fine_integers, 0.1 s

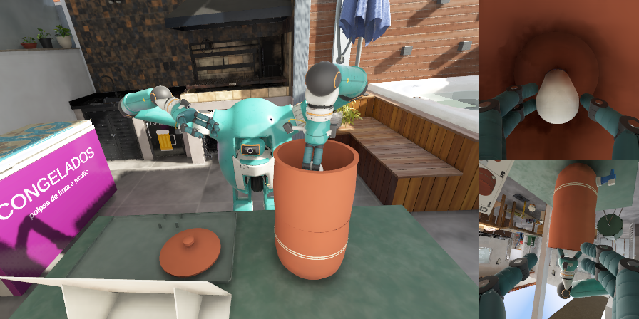R 412 -132 396, 52 74 -42, -85 51 -16, 55, tips 0 -37 145, 12 35 147, -12 35 147. L 547 173 321, -4 -2 -100, -93 36 3, 54, tips 0 36 145, 12 -35 146, -12 -35 146. Base. Camera 1105 41 639, -89 -10 -44, -7 99 -8
41242,-13194,39639,-10966,17242,4915,5504,0,-3675,14525,1152,3537,14669,-1151,3541,14657,54670,17271,32131,17519,-25569,-95,5352,0,3604,14517,1152,-3457,14640,-1151,-3459,14642,0,0,0

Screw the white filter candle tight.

41238,-13182,39652,-10969,17242,4912,5550,0,-3705,14528,1152,3554,14669,-1152,3559,14657,54593,17211,32134,23269,-20550,-51,5409,0,3555,14521,1151,-3404,14642,-1151,-3491,14645,-8,-13,3
